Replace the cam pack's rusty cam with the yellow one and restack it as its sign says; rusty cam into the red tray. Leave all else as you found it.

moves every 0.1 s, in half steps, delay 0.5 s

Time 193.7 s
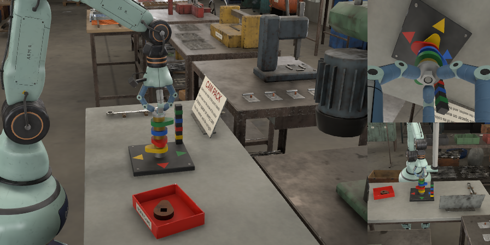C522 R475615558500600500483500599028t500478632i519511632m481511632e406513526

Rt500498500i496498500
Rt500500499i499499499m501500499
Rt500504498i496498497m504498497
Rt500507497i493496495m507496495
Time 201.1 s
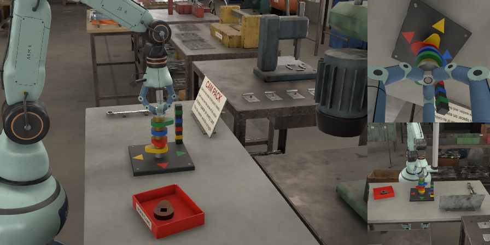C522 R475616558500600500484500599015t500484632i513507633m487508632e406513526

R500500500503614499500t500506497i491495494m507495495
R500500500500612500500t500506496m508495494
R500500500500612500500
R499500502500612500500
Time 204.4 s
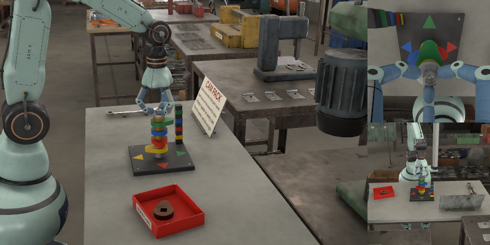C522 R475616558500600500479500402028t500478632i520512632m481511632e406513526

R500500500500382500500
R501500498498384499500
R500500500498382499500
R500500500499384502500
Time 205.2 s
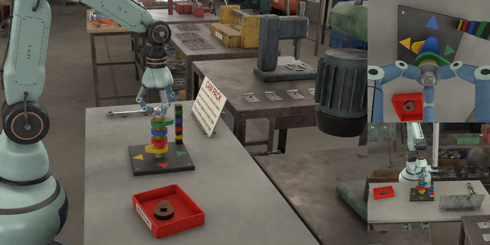C522 R476616558501600500600499496028t500478632i519511632m481511632e406513526

R500500500499384502500
R500500500499382502500
R500500500498384499500
R500500500498382499500
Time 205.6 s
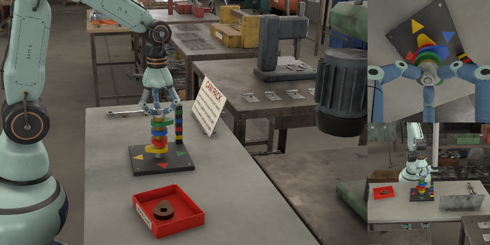C522 R475616558500600500567500575028t500478632i519511632m481511632e406513526

R500500500500384500500
R500500500500382500500
R500500500500390500500
R500500500498432499500
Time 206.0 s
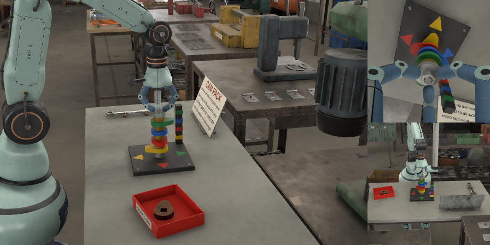C522 R476616558500600500486500599028t500478632i519511632m481511632e406513526

R500500500498474499500
R500500500500496500500
hold
Rt500504500i496498500m504498500
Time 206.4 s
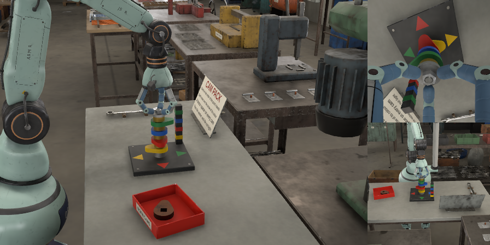C522 R475616558500600500415500553028t500478632i519511632m481511632e406513526

hold
Rt500504500i496498500m504498500
Rt500503500i496497500m504497500
Rt500503500i496497500m504497500
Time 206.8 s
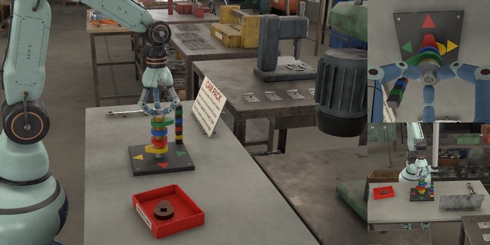C522 R476616558500600500406500535028t500478632i519511632m481511632e406513526

Rt500503500i501500500m504497500
Rt500499500i499499499m501499499
Rt500502498i495497497m504498497
R500502500500508500500t500503497i492495495m506497495
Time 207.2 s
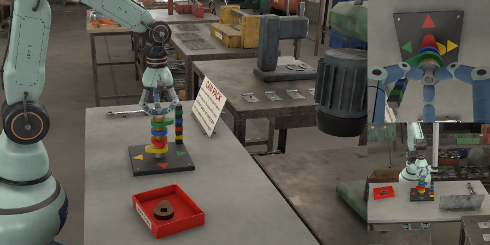C522 R476616558500600500406500535019t500483632i515509632m485509632e406513526

R500502500500548500500i493496496
R500500500500592500500
R500500500502614501500
R500500500502620501500t500504498i493497496m506496496
R500500500500618500500t500505497i492496495m507496495
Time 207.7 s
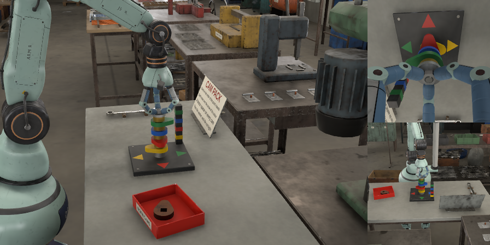C522 R475616558500600500406500535017t500483632i515508633m487507633e406513526

R500500500500618500500
R500500500501620498500
R500500500501618498500m508496495
R499500502502616501500
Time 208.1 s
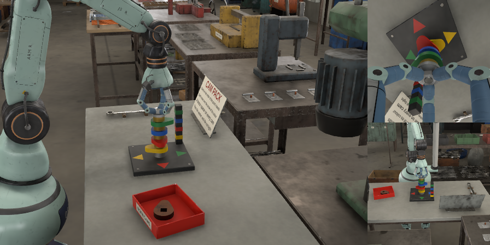C522 R475616558500600500440500580015t500484632i514507632m488507632e406513526

R499500502502620501500
R497500501500618500500
R497500501500618500500
R499500502501618498500
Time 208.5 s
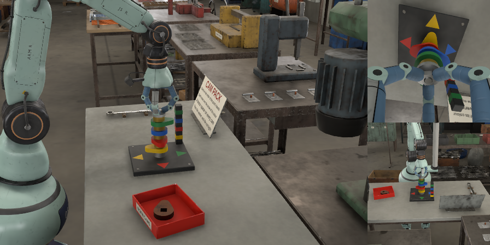C522 R476616558500600500524500597015t500484631i513507632m487507632e406513526

R499500502501620498500
R499500502503618499500
R499500502502618501500
R499500502500618500500
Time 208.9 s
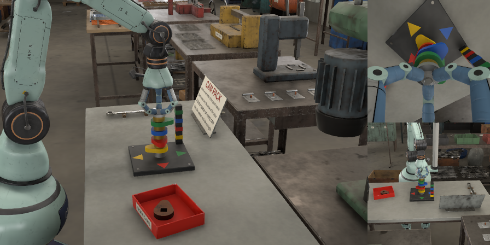C522 R476616558500600500590500543014t500484631i513507632m487507632e406513526

R498500503500618500500
R498500503501618498500
R501500503501618498500
R501500503502618501500
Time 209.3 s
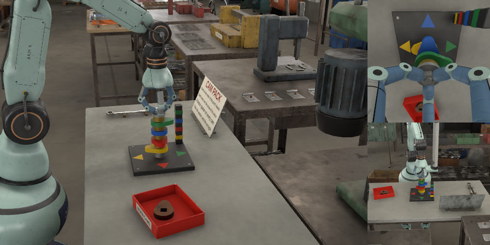C522 R476616558500600500591500458014t500484631i513508632m487507632e406513526

R501500503502610501500
R501500503500570500500
R501500503500526500500
hold
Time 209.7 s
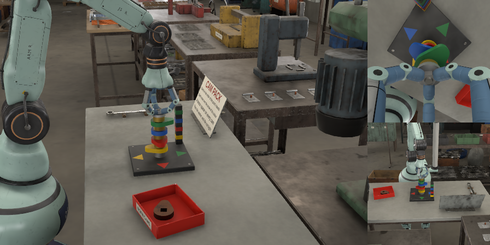C522 R475616558500600500525500403015t500484631i513508632m487508632e406513526

Ri490496494m507493494
Rt500503498i493497496m505495496
R502500501501498498500t500501500i497499499m502498499
R502500501501496498500t500499500i501500500m499501500
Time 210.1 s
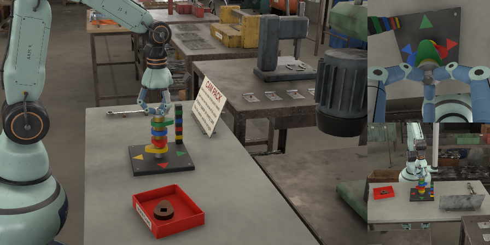C522 R475616558500600500455500411015t500484631i514507632m488508632e406513526

Rt500497500i503502500m497502500
R502498501t500495500i505502500m496503500
R500492500500502500500i504502500
R500486500m497502500
R500474500i501501500m497500500
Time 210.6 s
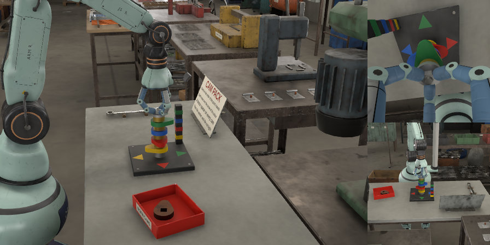C522 R475616558500600500453500412015t500484632i514507632m488509632e406513526

R500464500i500501500
R500468500
R500478500
R500490500
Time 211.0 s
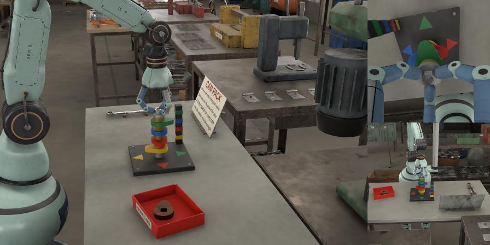C522 R475615558500600500453500412024t500480632i518509632m484511632e405513526

Rt500499500
hold
hold
Rt500498503i502502503m497501503
